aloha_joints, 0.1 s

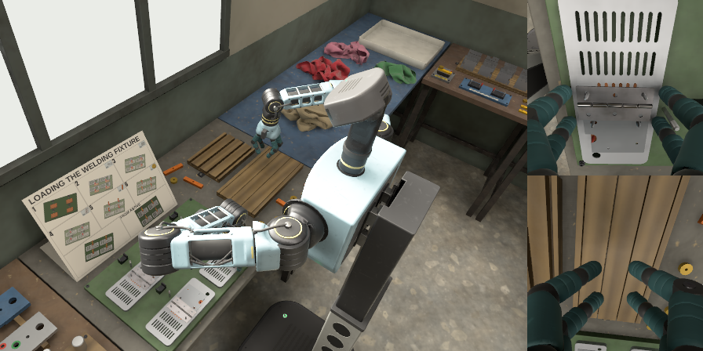R joints 84 64 -95 110 -96 82 37, 442 -269 129, 0 0 -100, -98 -18 0, 25, tips 19 -21 131, 19 21 131, -19 20 131, -19 -20 131. L joints 83 42 -121 128 -118 64 93, 297 120 16, 0 -3 -100, 100 0 0, 85, tips 19 50 131, 19 -50 131, -19 -50 131, -19 49 132. Torso joints 767. Base. Camera -126 741 1139, 35 -62 -70, -81 -57 10
[1.455, 0.733, -2.120, 2.233, -2.061, 1.115, 1.630, 0.76, 0.019, 0.050, 0.131, 0.019, -0.050, 0.131, -0.019, -0.050, 0.131, -0.019, 0.049, 0.132, 1.473, 1.113, -1.652, 1.926, -1.670, 1.428, 0.646, 0.23, 0.019, -0.021, 0.131, 0.019, 0.021, 0.131, -0.019, 0.020, 0.131, -0.019, -0.020, 0.131, 0.767, 0.000, 0.000, 0.000]

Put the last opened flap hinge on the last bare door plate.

[1.451, 0.719, -2.113, 2.225, -2.055, 1.118, 1.636, 0.76, 0.019, 0.051, 0.131, 0.019, -0.051, 0.131, -0.019, -0.051, 0.131, -0.019, 0.055, 0.131, 1.473, 1.114, -1.651, 1.926, -1.670, 1.425, 0.644, 0.23, 0.019, -0.021, 0.131, 0.019, 0.022, 0.131, -0.019, 0.021, 0.131, -0.019, -0.021, 0.131, 0.767, 0.000, 0.000, 0.000]
